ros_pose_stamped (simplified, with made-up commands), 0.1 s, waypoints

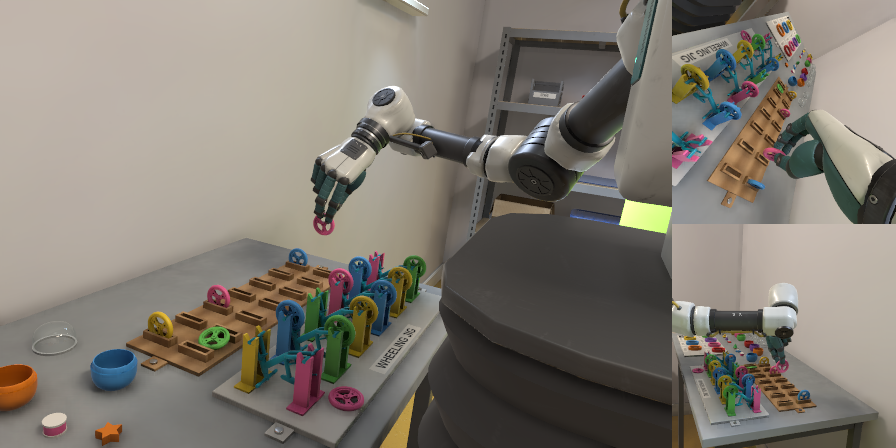R 482 -402 139, 35 2 -94, 0 100 2, 2, tips 15 39 124, 24 55 125, 7 56 125, -10 42 56, -22 41 51. Base. Camera 93 383 359, 41 -87 -26, -89 -45 10
pose: {position: {x: 0.4823, y: -0.4017, z: 0.1392}, orientation: {x: 0.000, y: 0.984, z: 0.012, w: 0.176}}
gripper: {position: 0.0020}
thumb: {thumb_x: 0.0150, thumb_y: 0.0387, thumb_z: 0.1238}
index: {index_x: 0.0239, index_y: 0.0551, index_z: 0.1251}
middle: {middle_x: 0.0066, middle_y: 0.0564, middle_z: 0.1249}
ring: {ring_x: -0.0101, ring_y: 0.0416, ring_z: 0.0563}
little: {little_x: -0.0217, little_y: 0.0414, little_z: 0.0512}
base: {forward: 0.0000, left: 0.0000, turn_left: 0.000}

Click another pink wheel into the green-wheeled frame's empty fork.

pose: {position: {x: 0.4138, y: -0.4325, z: 0.1386}, orientation: {x: -0.001, y: 0.995, z: 0.026, w: 0.093}}
gripper: {position: 0.0000}
thumb: {thumb_x: 0.0169, thumb_y: 0.0561, thumb_z: 0.1168}
index: {index_x: 0.0215, index_y: 0.0459, index_z: 0.1223}
middle: {middle_x: 0.0059, middle_y: 0.0488, middle_z: 0.1215}
ring: {ring_x: -0.0101, ring_y: 0.0436, ring_z: 0.0553}
little: {little_x: -0.0210, little_y: 0.0406, little_z: 0.0519}
base: {forward: -0.0007, left: -0.0007, turn_left: 0.000}
